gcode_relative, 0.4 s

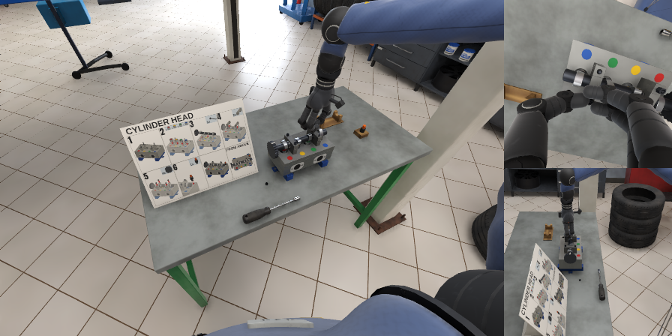R 767 -405 973, 0 0 -100, -44 90 0, 0, tips 0 -10 158, 15 2 157, -15 15 161. Base. Head -12 49. Camera 133 -24 1540, 64 -13 -76, -21 -98 0

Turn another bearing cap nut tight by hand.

G91 G1 X-1.8 Y5.8 Z0.0 A0.1 B-0.1 C-41.3 S0.0
M100 (thumb) 0.0 1.1 0.1
M100 (middle) 0.0 -1.0 -0.1
